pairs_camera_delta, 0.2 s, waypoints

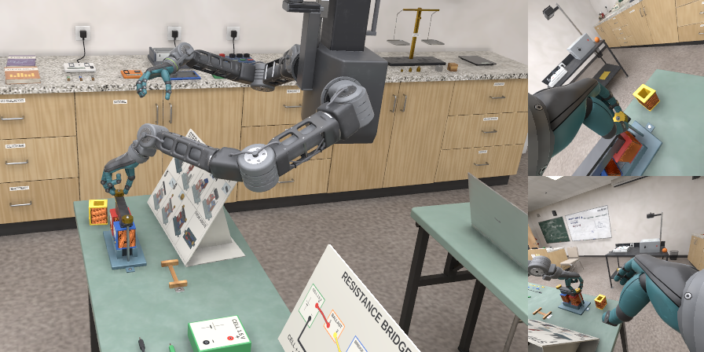R -375 -285 2171, 5 93 -36, -87 -13 -48, 69, tips 15 5 124, 21 88 126, 4 89 125, -12 89 122. L -441 44 1896, -11 90 41, 99 13 -2, 20, tips 22 -28 124, 23 -64 125, 5 -61 124, -10 -41 57. Base. Camera 1024, 8 -91 -42

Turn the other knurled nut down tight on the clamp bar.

R: position x=+0 y=+0 z=+1 grip=-1 thumb thumb_x=+0 thumb_y=+0 thumb_z=+0 index index_x=+0 index_y=+0 index_z=+0 middle middle_x=+0 middle_y=+0 middle_z=+0 | L: position x=+0 y=-1 z=+2 rotation rx=-1.0 ry=+12.2 rz=+5.6 grip=-15 thumb thumb_x=-8 thumb_y=-35 thumb_z=-15 index index_x=-2 index_y=+20 index_z=-8 middle middle_x=+0 middle_y=+14 middle_z=-8 ring ring_x=+0 ring_y=-1 ring_z=-1
